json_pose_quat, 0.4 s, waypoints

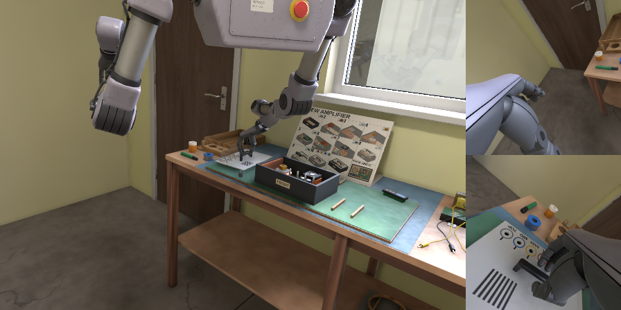R 565 -233 62, 0 0 -100, 82 57 0, 26, tips 15 28 124, 22 68 125, 5 68 124, -11 40 66, -27 38 60. L 440 320 353, 0 0 -100, -100 0 0, 96, tips 15 12 123, 26 -105 124, 5 -106 125, -16 -106 122, -40 -102 103. Base. Camera -756 329 536, 89 -33 -32, -33 -94 7
{"right": {"position": [0.565, -0.233, 0.062], "rotation": [0.001, -0.465, -0.885, 0.000], "gripper": 0.026, "thumb": [0.015, 0.028, 0.124], "index": [0.022, 0.068, 0.125], "middle": [0.005, 0.068, 0.124], "ring": [-0.011, 0.040, 0.066], "little": [-0.027, 0.038, 0.060]}, "left": {"position": [0.440, 0.320, 0.353], "rotation": [0.001, 0.708, -0.707, -0.001], "gripper": 0.096, "thumb": [0.015, 0.012, 0.123], "index": [0.026, -0.105, 0.124], "middle": [0.005, -0.106, 0.125], "ring": [-0.016, -0.106, 0.122], "little": [-0.040, -0.102, 0.103]}, "base": [0.000, 0.000, 0.000]}

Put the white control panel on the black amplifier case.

{"right": {"position": [0.564, -0.233, 0.062], "gripper": 0.021, "thumb": [0.015, 0.027, 0.124], "index": [0.022, 0.063, 0.125], "middle": [0.005, 0.062, 0.126], "ring": [-0.012, 0.040, 0.066]}}
